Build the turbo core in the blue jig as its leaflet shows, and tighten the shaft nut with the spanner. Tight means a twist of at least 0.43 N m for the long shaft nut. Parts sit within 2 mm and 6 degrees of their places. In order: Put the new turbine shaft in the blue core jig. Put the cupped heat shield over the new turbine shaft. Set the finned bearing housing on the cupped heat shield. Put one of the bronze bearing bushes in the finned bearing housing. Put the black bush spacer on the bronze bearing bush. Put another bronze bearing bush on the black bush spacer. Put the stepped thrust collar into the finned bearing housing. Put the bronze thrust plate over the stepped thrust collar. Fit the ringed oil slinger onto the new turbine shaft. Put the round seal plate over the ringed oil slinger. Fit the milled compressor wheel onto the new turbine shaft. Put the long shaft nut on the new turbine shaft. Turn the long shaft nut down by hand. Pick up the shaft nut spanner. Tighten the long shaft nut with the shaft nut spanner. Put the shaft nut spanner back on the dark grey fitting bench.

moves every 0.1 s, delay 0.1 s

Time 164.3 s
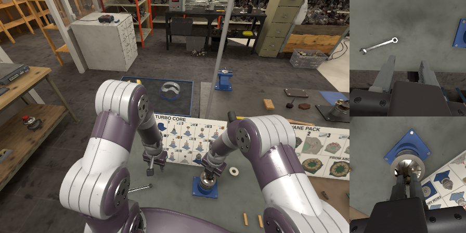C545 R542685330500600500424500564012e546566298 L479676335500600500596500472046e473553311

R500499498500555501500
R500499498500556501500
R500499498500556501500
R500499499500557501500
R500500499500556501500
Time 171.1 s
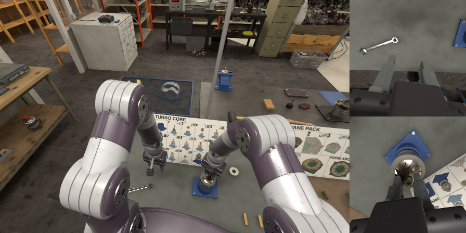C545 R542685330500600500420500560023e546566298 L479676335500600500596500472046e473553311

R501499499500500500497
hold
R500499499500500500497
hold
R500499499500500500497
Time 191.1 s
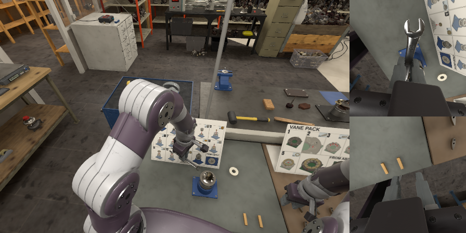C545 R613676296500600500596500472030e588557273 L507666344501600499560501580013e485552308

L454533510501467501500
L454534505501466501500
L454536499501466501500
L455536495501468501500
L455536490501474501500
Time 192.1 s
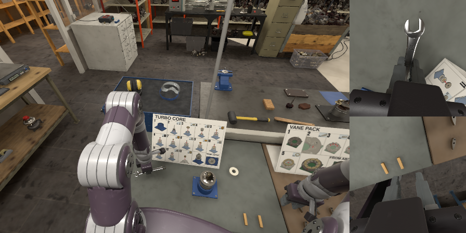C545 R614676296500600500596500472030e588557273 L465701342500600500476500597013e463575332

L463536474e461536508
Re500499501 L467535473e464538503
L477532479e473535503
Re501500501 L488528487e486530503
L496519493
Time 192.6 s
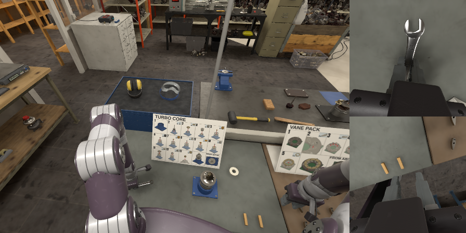C545 R614675296500600500596500472030e588557273 L447720329501600500476500597013e445593336

L499509498
hold
hold
hold
hold
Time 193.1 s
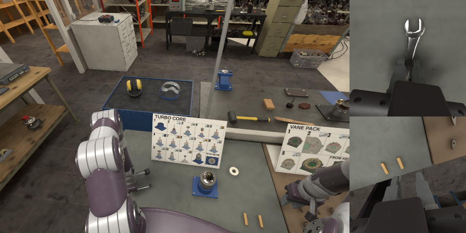C545 R614675296500600500596500472030e588557273 L446726328500600500476500597013e443598337

hold
hold
hold
L501499499
hold
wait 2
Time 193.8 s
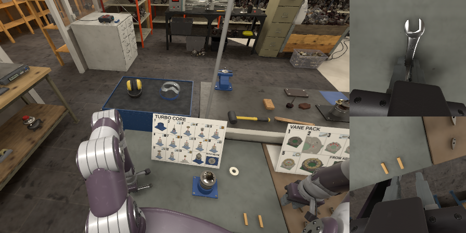C545 R614675296500600500596500472030e588557273 L446726328500600500476500597013e443598337

L500500499500500500521
hold
hold
hold
L500494499
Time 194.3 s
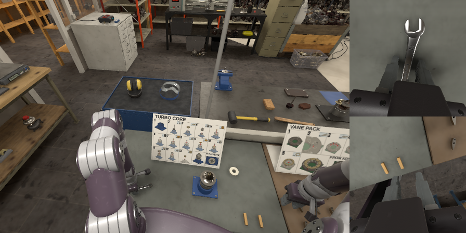C545 R614675296500600500596500472030e588557273 L446726328500600500476500597034e443599337

L500484499
L500473502
L502463506
L504457511500500500500
L505454513
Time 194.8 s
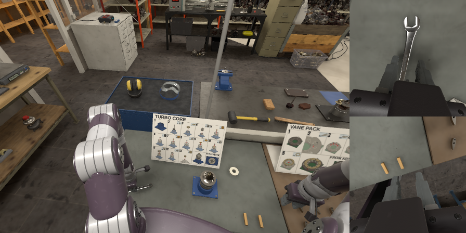C545 R614675296500600500596500472030e588557273 L446716329500600500476500597034e445588335

L505454514
Re499500500 L505455515e511457488
L504460514
L503469511
L502481506
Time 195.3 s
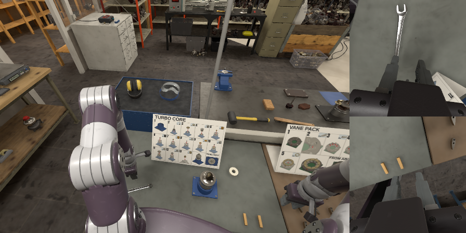C545 R614676296500600500596500472030e588558273 L449694337500600500476500597034e451567328

L501490502
hold
hold
hold
hold
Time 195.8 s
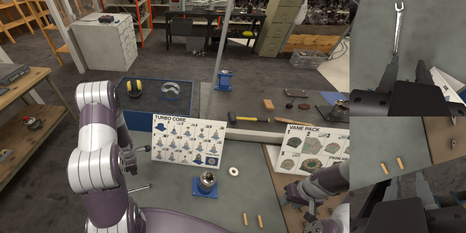C545 R614676296500600500596500472030e588558273 L449689339500600500476500597034e452563325

hold
hold
hold
hold
hold
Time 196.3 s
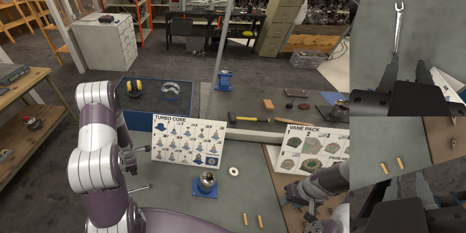C545 R614676296500600500596500472030e588558273 L449689339500600500476500597034e452563325

done
